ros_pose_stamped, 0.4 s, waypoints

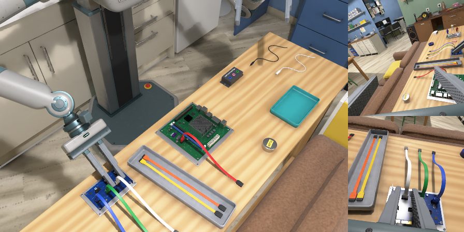R 578 -518 41, 77 0 -64, 0 -100 0, 25. L 630 40 327, 52 -80 -31, -85 -46 -23, 128. Camera 977 -720 832, -43 47 -77, 73 68 2
right_pose: {position: {x: 0.5779, y: -0.5183, z: 0.0412}, orientation: {x: 0.904, y: 0.001, z: 0.427, w: 0.001}}
right_gripper: {position: 0.0249}
left_pose: {position: {x: 0.6303, y: 0.0402, z: 0.3273}, orientation: {x: 0.658, y: -0.471, z: 0.547, w: 0.214}}
left_gripper: {position: 0.1280}

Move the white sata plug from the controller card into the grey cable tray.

right_pose: {position: {x: 0.5796, y: -0.5184, z: 0.0390}, orientation: {x: 0.904, y: 0.000, z: 0.427, w: 0.003}}
left_pose: {position: {x: 0.6304, y: 0.0403, z: 0.3273}, orientation: {x: 0.658, y: -0.471, z: 0.547, w: 0.214}}
